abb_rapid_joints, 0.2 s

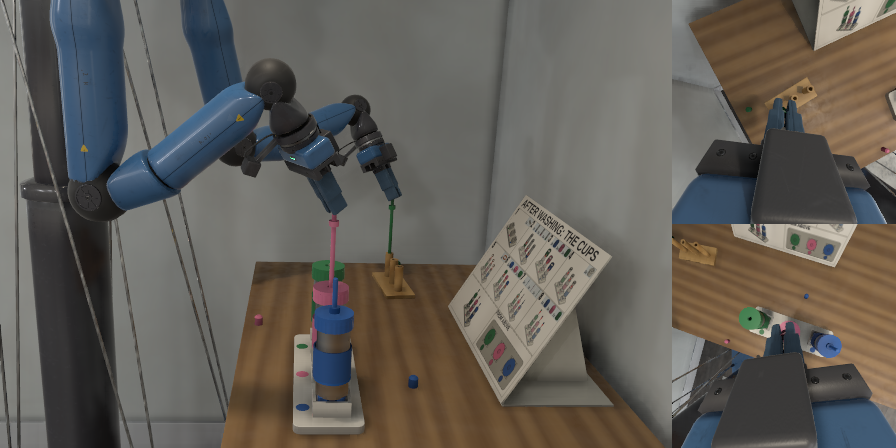R joints -4 -7 137 19 -103 -29, 425 -120 321, 39 34 -85, 66 -75 0, 7. L joints 42 5 103 28 -93 -58, 475 426 219, 48 -20 -85, -38 -93 0, 7. Torso joints 817. Base. Camera 607 -1188 586, -16 95 -27, 98 17 3
T_ROB_R: MoveAbsJ [-4.3,-7.4,137.2,18.6,-103.1,-28.5], vmax, fine, tool0;
T_ROB_R: g_MoveTo 6.9;
T_ROB_L: MoveAbsJ [41.6,5.3,103.2,28.0,-92.9,-58.3], vmax, fine, tool0;
T_ROB_L: g_MoveTo 6.8;
Set_torso [817.5];
Set_base [0.0,0.0,0.0];

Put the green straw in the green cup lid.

T_ROB_R: g_MoveTo 0.0;
T_ROB_L: MoveAbsJ [41.6,6.0,105.0,28.3,-95.3,-57.2], vmax, fine, tool0;
T_ROB_L: g_MoveTo 0.0;
Set_base [-0.1,-0.1,0.0];
